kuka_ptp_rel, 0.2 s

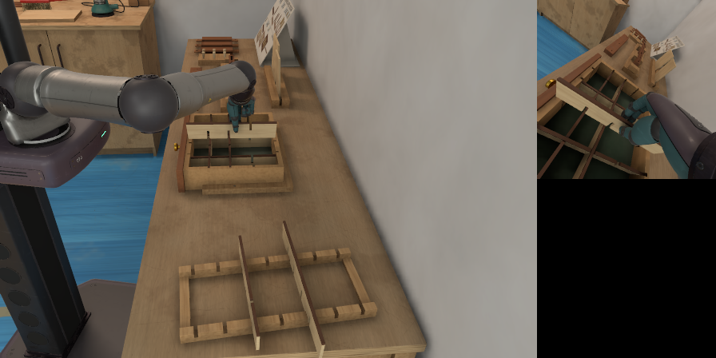R joints 22 81 80 97 -58 45 -40, 446 315 129, -1 4 -100, -18 98 4, 1, tips 15 41 124, 24 56 125, 6 57 125, -10 41 58, -20 38 56. Torso joints 711. Base. Camera 669 -797 724, -9 82 -57, 99 13 2

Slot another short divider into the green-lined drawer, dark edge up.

PTP_REL {A1 -1.06, A2 0.18, A3 0.06, A4 -0.89, A5 0.33, A6 0.22, A7 -0.44}
GRIP(0.0)
